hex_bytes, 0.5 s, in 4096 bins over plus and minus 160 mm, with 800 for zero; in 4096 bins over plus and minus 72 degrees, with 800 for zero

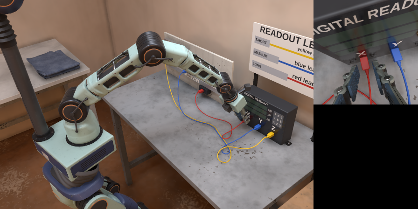R 330 855 1090, 42 87 28, 55 0 -83, 30. Base. Camera 919, -5 56 82, 100 8 0

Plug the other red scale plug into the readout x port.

633811311802800808877800800800
